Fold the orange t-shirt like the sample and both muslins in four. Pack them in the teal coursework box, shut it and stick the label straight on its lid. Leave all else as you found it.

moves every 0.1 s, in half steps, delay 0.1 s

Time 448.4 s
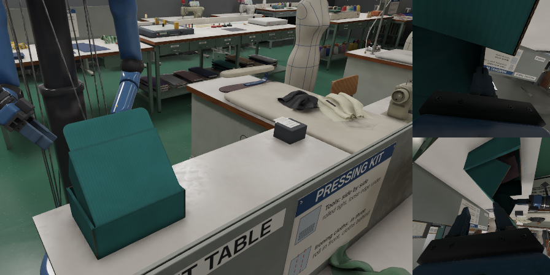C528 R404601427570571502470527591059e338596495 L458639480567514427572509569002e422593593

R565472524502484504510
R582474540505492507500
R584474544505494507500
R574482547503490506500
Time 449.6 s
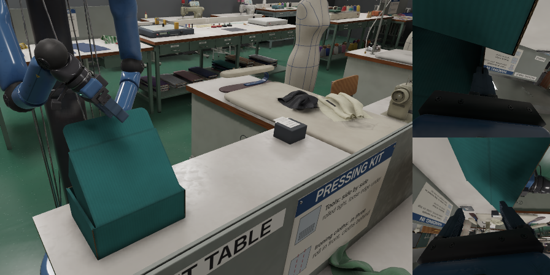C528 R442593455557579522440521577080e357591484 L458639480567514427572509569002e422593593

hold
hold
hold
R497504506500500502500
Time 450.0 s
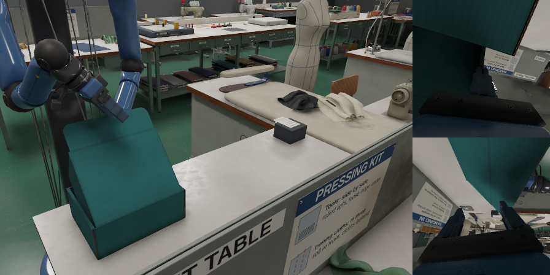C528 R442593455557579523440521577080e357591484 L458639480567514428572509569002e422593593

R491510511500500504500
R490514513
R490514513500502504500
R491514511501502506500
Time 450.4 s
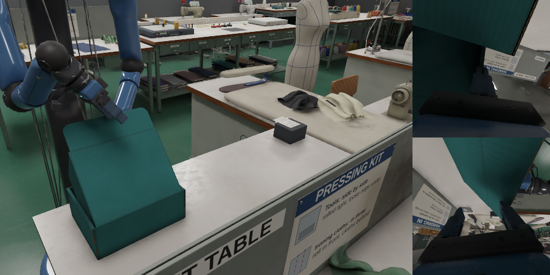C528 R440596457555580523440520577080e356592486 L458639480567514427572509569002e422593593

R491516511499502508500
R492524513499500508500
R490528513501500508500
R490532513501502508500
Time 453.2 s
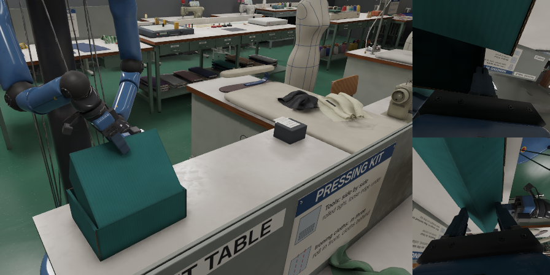C528 R440620457538590520439509579062e355593489 L458639480568514428571509569002e422593592

hold
R502506500500500500496
R504506498500500500492
hold
R503506496
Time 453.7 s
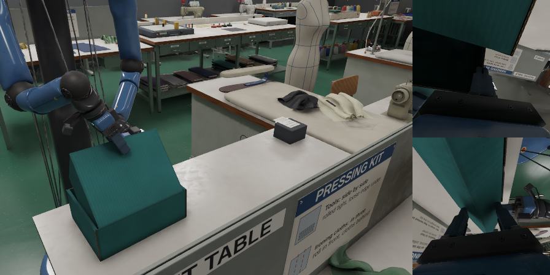C528 R440620457538590520439509579062e355593489 L458639480568514428571509569002e422593592

hold
hold
hold
L500498500500500502511
L500498502500500502524
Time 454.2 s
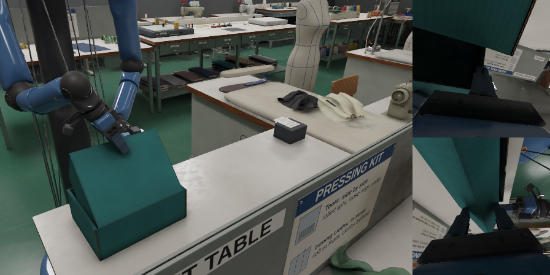C528 R440620457538590520439509579055e356593488 L458639480568514428571509569002e422593592

R500506500 L500498504
L501498506
L494498517
L485498528
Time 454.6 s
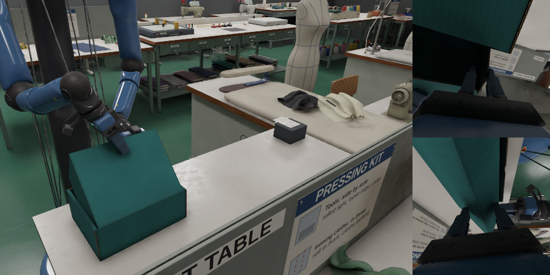C528 R440621457538590520439509579055e356593489 L458639481568515428571509569026e422593593

L482496536
L487496542
L506498552511500507500
L528498559522500515500
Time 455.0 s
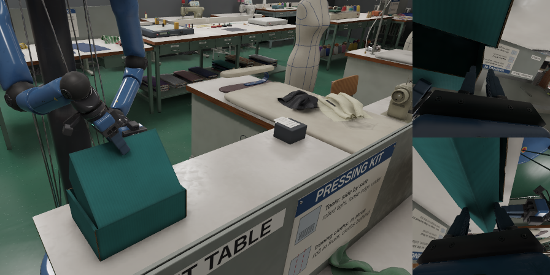C528 R440621457538590520439509579055e356593489 L455638490568516428572509569026e425590600

L542494559525500519500
L545492553522500517500
L532490532513500510500
hold
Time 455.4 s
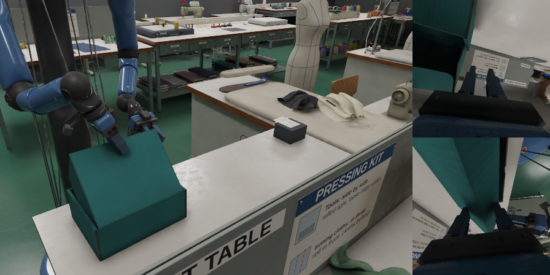C528 R440621457538590520439509579055e356593489 L464637502564537433570506571026e414584613

hold
hold
hold
hold
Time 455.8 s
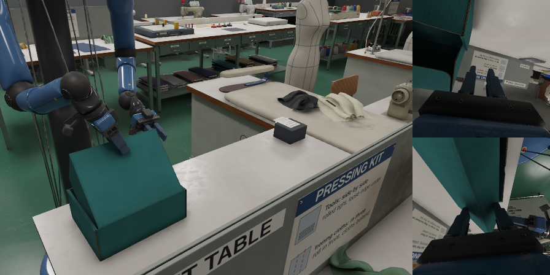C528 R440621457538590520439509579055e356593489 L464636502564537433571506571026e411583613

R500506500498500498500 L500500500
R499510504496500497500
R495516507493500493500
R493520509491500491500
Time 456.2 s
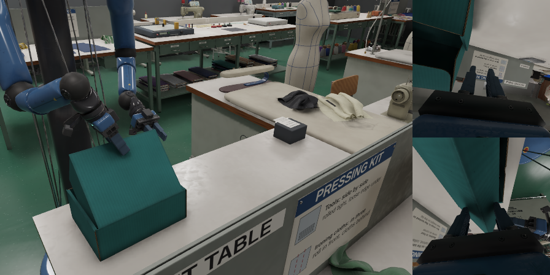C528 R440622457540590517439512578055e354593490 L464636502564537433570506571026e411583613

R491522511489500491500
R491524511489500489500
R491524511489500489500
R491524511487500490500
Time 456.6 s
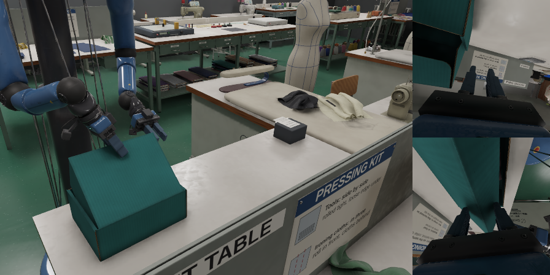C528 R438626460547588510440523577055e347595495 L464636502564537433570506571026e411583613

R491524509487500490500
R493524509489500491500
R493524509489500491500
R495524507489500491500
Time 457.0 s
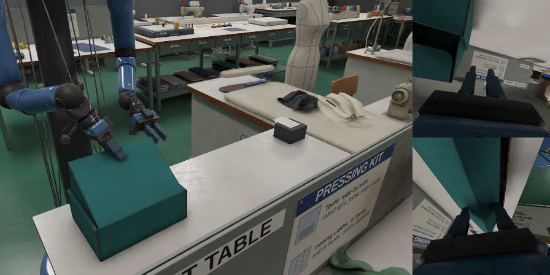C528 R436631462553585502442535574055e338596501 L464636502564537433570506571026e411583613

R495522505491500491500
R495518505493500493500
R498510502496500497500
R500504500
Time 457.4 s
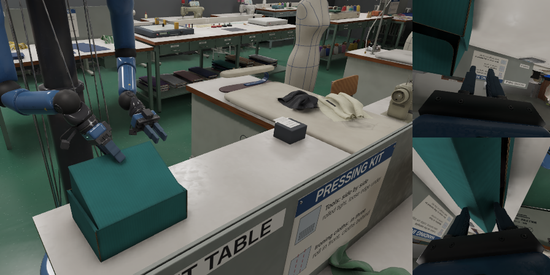C528 R435635464558581496445543571055e332596505 L464636502564537433570506571026e411583613

hold
hold
R498508500498502498500
R496514502493502495500
R497520504491500493500
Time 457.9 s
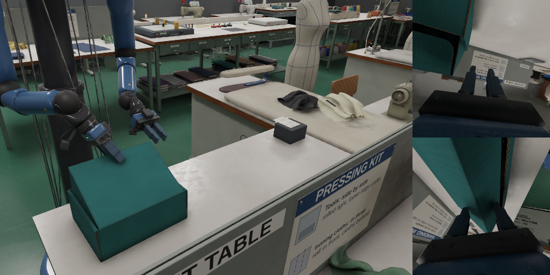C528 R435636464559581495445544571055e331596505 L464636502564537433570506571026e411583613

R497522504491500493500
R497522504489500491500
R497524504489500491500
R496522502491500493500
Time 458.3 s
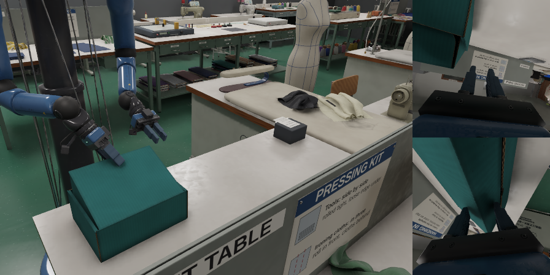C528 R434640465563577489448553568055e326596508 L464636502564537433570506571026e411583613

R496518502491500493500
R498512502
hold
hold
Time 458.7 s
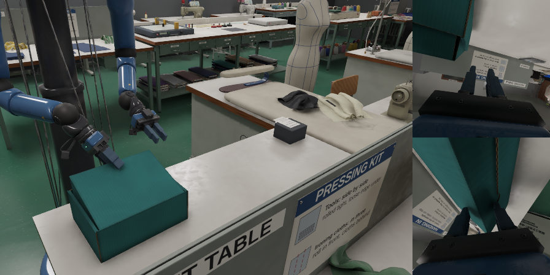C528 R433644465567573484451559564055e322595509 L464636502564537433570506571026e411583613

R498500502507500511507
R495502505513500523515
R495502507517502526500
R493502509520504528524
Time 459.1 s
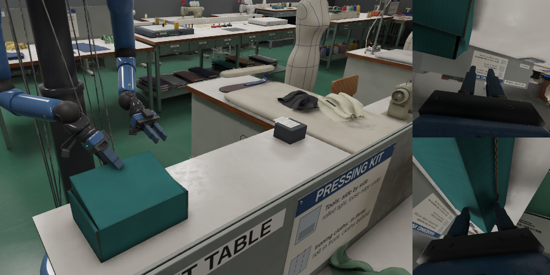C528 R433644466561578488446552567054e325595508 L464636502564537433570506571026e411583613

R493502511520504528500
R493504511518504530510
R495506509516504530500
R495510507514502529500
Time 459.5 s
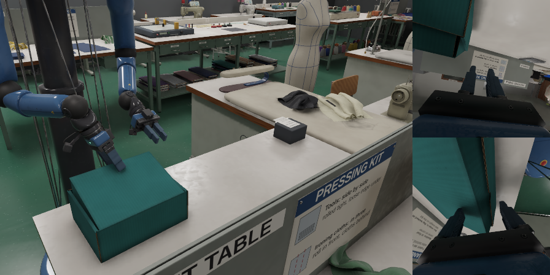C528 R431645468543590498440530574080e334596503 L464636502564537433570506571026e411583613

R497516504509502525500
R499522504507502523500
R499522504504500520500
R498520502502500514500
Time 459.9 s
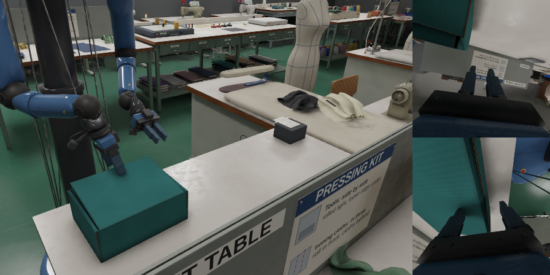C528 R431648469524597504438512577080e343596499 L464636502564537433570506571026e411583613

R498516502501500510500
R498514500503500508500
R500510500
R500506500
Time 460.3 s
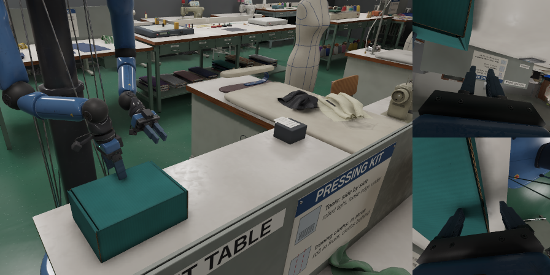C528 R430652469516599506437505577080e347595498 L464636502564537433570506571026e411583613

R500504500
R500504500
R500504500
hold
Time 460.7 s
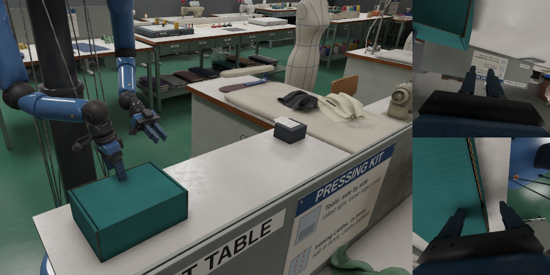C528 R430653469515599506437505577080e348595497 L464636502564537433570506571026e411583613

hold
hold
R500488500500500500500
R500474498500500498485
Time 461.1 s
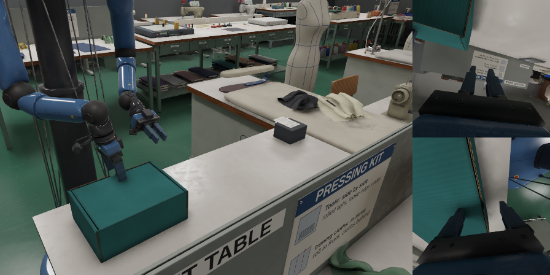C528 R430653470515599506437505577080e348595497 L464636502564537433570506571026e411583613

R495458489501504494500
R489448477504506487470
R486444471506508483500
R482444472506508483460
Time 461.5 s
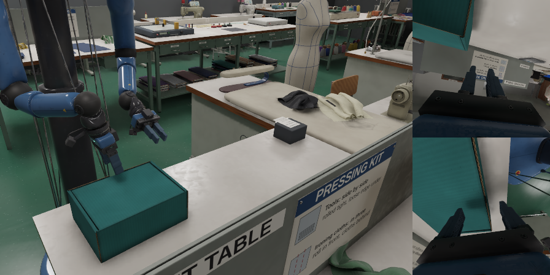C528 R429643466522597507440508579080e345595498 L465636502564537433570506571026e411583613

R482438470503506479460
R478434467503506475460
R477434465503506475460
R478438469503504477460
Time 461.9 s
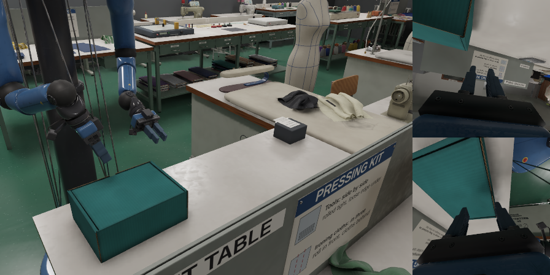C528 R424629459539592509446515583051e340596499 L464636502564537433570506571026e411583613

R488462481502502486470
R495488495
hold
hold
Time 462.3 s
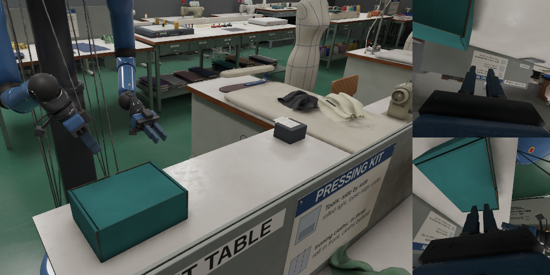C528 R422622456547588509449518584014e338596501 L464636502564537433570506571026e411583613

hold
R500500500
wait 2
B501502500
B500505500
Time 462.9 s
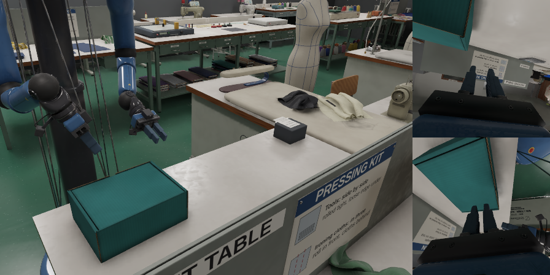C528 R422622456547588509449518584014e338596501 L464636502564537433570506571026e411583613

B499508500
B497512500
B497517500
B496521499
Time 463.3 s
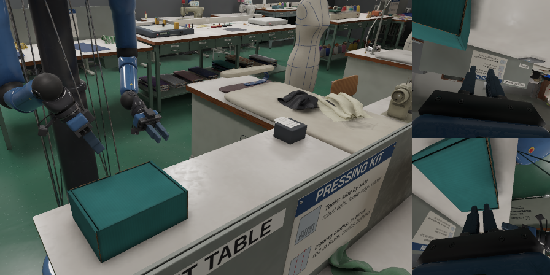C528 R424623458547588509449518584014e340596503 L467636504564538433570506571026e413583616

B495525499
B495528500
B494531500
B494535499
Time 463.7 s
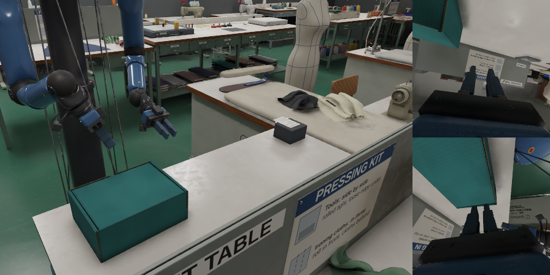C528 R431622466547588509449518584014e347596511 L474636512564537433571506571026e420583624

B493538499
B493541499
B492543499
B491546499
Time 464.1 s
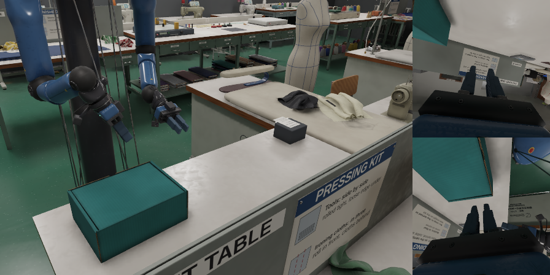C528 R442623478547588509449518584014e358596523 L485636524564537433571506570026e432583636

B491548499
B491549499
B491550499
B490551499
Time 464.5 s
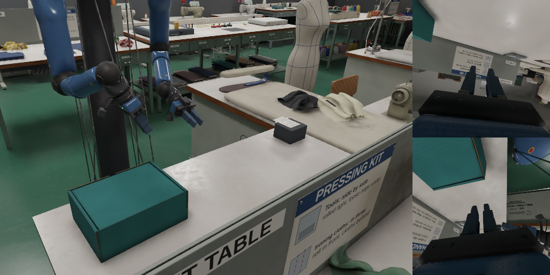C528 R457622494547588509449518584014e373596539 L499636540564537432571506570026e447583651

B490552499
B490553499
B491553499
B491552499
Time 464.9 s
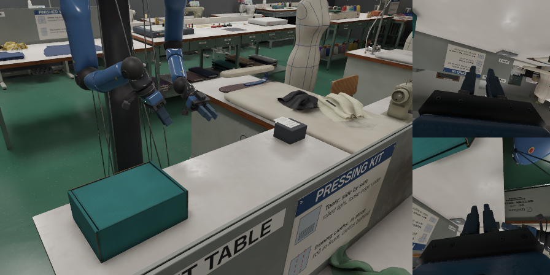C528 R472623511547588509449518584014e388596556 L515636557563537432571506570026e463583669

B491551499
B490551499
B491549499
B491547500
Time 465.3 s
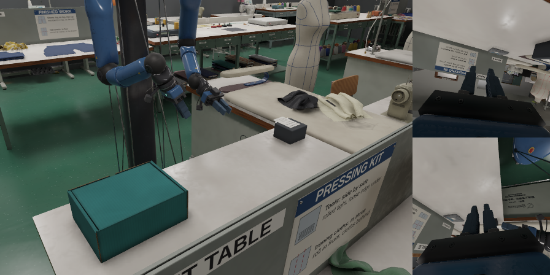C528 R488623527547588509450518584014e404596573 L531636573563537432571506570026e479583685

B492545500
B492543499
B493540499
B493537499
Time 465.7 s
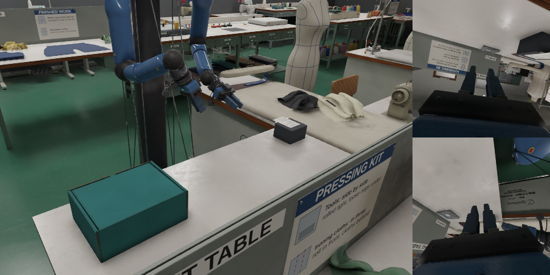C528 R502622543547588508450518585014e418596588 L545636588563537432572506570026e493583700

B494534499
B494531499
B495528500
B495524500
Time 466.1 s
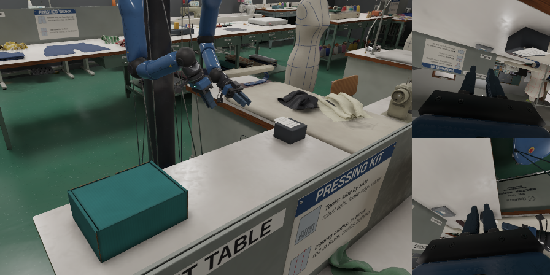C528 R512622554547588508450518585014e429596600 L556636599563537432572506569026e504583711

B496520500
B497516500
B498512500
B499507499
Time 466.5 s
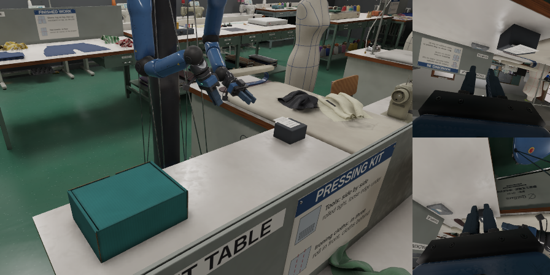C528 R519622561547588508450518585014e435596607 L562636606563537432572506569026e510583718

B499503499
hold
hold
hold
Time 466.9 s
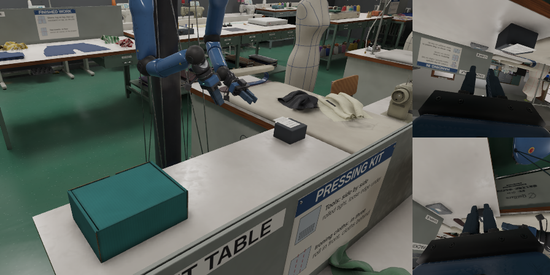C528 R520623562547588508450518585014e436596608 L563636607563537432572506569026e511583720

hold
hold
hold
hold
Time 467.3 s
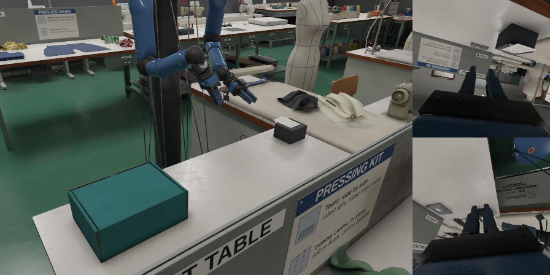C528 R519623562547588508450518585014e436596608 L563636607563537432572506569026e511583720

hold
hold
hold
hold
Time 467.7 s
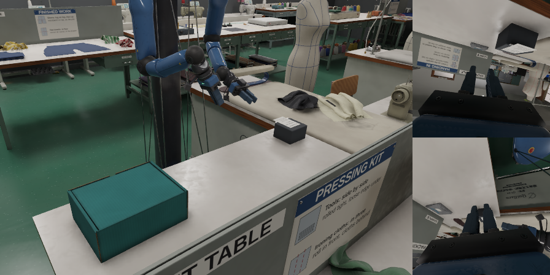C528 R519623562547588508450518585014e436596608 L563636607563537432572506569026e512583720

L502502500
L501508496498500502500
L503514492497500506500
L505522489497502508500
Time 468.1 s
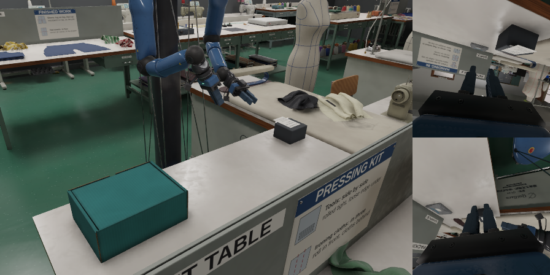C528 R520623562547588508450518585014e436596608 L563637607562538431572508569026e511584719

L506528487495502511500
L510532485494500513500
L514536482492500515500
L516540480488502518500
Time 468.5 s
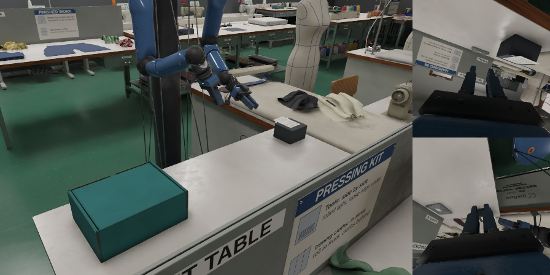C528 R519622562547588508450518585014e436596608 L565644603558540429571517568026e508586714

L520540479486502520500
L524540483485500522500
L529538486481498525500
L529538492479496525500
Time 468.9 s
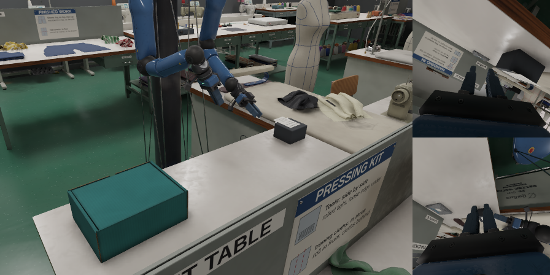C528 R520623562547588508450518585014e436596608 L570653599552540424567535565026e503589704

L531536502477494527500
L532534512475492529500
L533532520474490532500
L532526526471490530500
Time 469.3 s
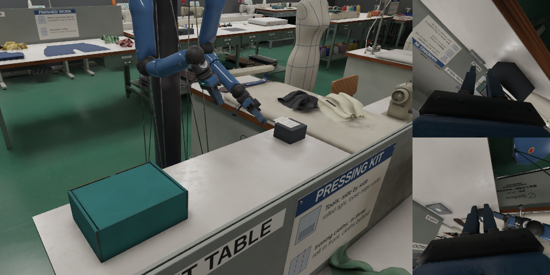C528 R520623562547588508450518585014e436596608 L577660600548536420554560559026e502592693

L530520531469488530500
L528514533467488528500
L529506537467488526500
L529500539467488522500
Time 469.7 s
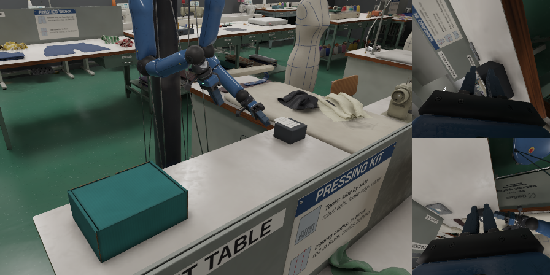C528 R520623562547588508450518585014e436596608 L584664607548527416533583545026e503594684

L525498539468488520500
L523494541468486520500
L517494542470486518500
L513492541472488516500
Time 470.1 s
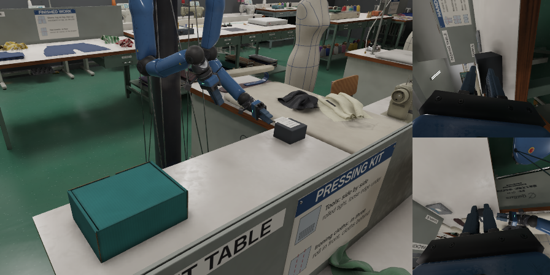C528 R520623562547588508450518585014e436596608 L589664616553514416515596525026e507595677

L509492539474490515500
L506494535477490513500
L504494530481492508500
L503494524485492506500
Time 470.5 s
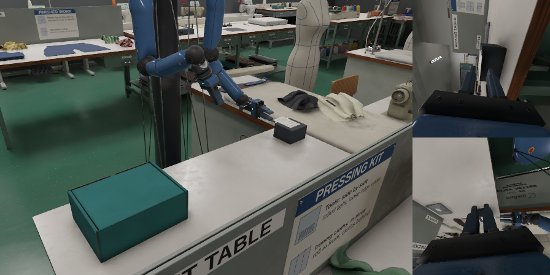C528 R520623562547588508450518585014e436596608 L591662625558504419503600507026e509595675

L502496516489494505500
L499498510
L499498506498498502500
hold
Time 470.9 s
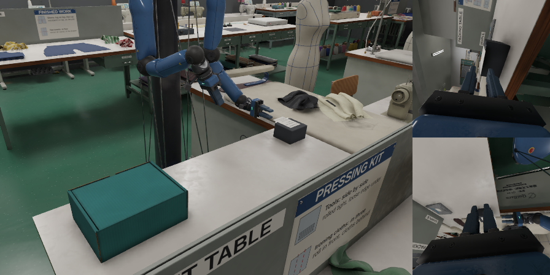C528 R520623562547588508450518585014e436596608 L592662628561500421500600501026e510596674

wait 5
L498500500
hold
hold
L503500496500500500494
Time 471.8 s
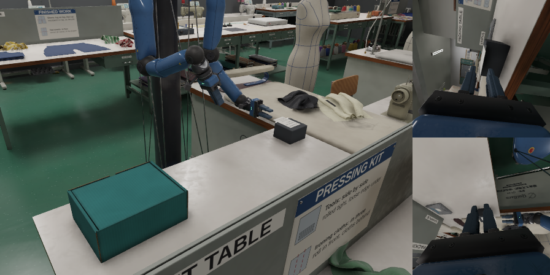C528 R520623562547588508450518585014e436596608 L591662628561500421500600500026e510596674

L521504473498500498500
L536508453498500498490
L540506451
L533502458
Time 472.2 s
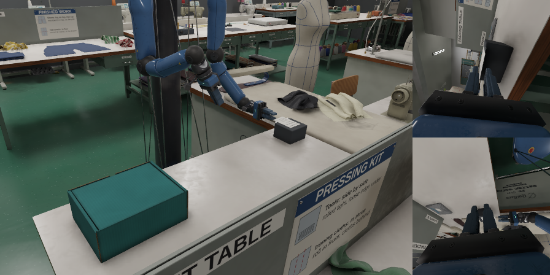C528 R519622562547588508450518585014e436596608 L596663621561499421501600499016e516596675

L521500471
L510500485
L505500493
L503498496
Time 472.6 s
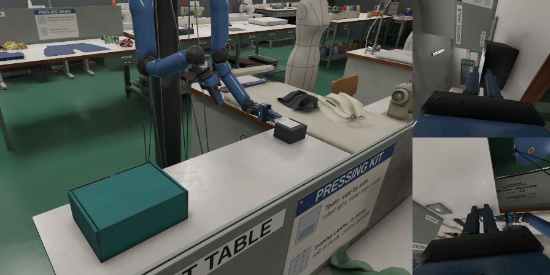C528 R520623562547588508450518585014e436596608 L601663616561499421501600499016e522596674

L503498496
hold
hold
L500500500500502500484
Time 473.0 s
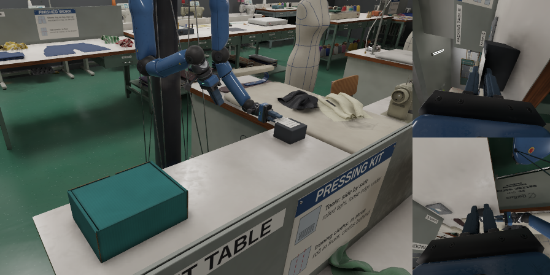C528 R520623562547588508450518585014e436596608 L601663615561499421500600499016e523596673

hold
L500500500500500500500
hold
hold
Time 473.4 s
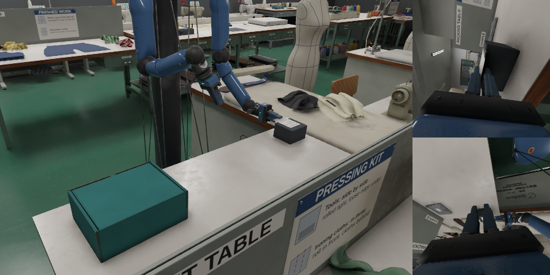C528 R520623562547588508450518585014e436596608 L601663615561499421500600499004e524596673

hold
hold
hold
L498500502502500502500
L498498502
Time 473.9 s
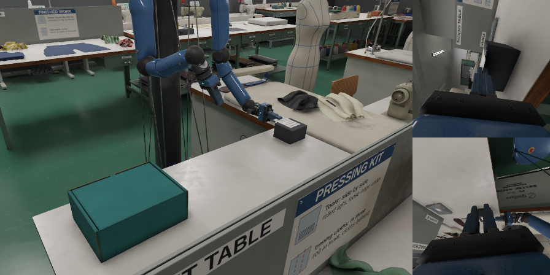C528 R519623562547588508450518585014e436596608 L601662615561499421501600499000e524596673

L497496504502500502500
L497496504502500502500
L495496507502500502500
L497492506502500502500
